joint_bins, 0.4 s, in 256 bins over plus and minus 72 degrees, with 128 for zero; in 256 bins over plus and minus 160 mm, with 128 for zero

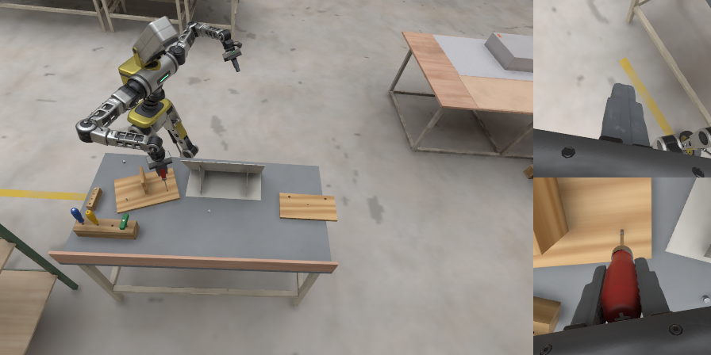R joints -27 96 22 110 93 -84 61, 354 -426 182, 0 -1 -100, 62 78 -1, 27. L joints 85 106 -67 124 -78 69 -1, 366 398 310, 54 -20 -82, -34 -94 0, 0. Torso joints 422. Base. Camera 1105 -1133 1437, -17 58 -79, 91 39 10

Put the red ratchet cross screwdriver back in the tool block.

128 129 127 128 129 129 162 0 128 128 128 128 128 128 128 0 128 128 128 128
